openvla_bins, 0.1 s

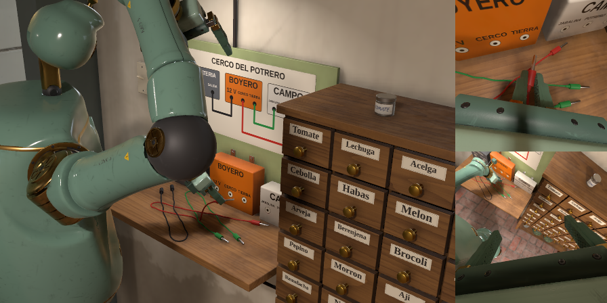R -57 -165 1030, 38 47 80, 91 -34 -23, 110. L -25 142 1710, 58 66 48, 32 35 -88, 13. Base. Camera 849, 1 -93 -37

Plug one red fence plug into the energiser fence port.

128 128 128 128 128 128 255 125 128 132 128 114 122 0 128 128 128
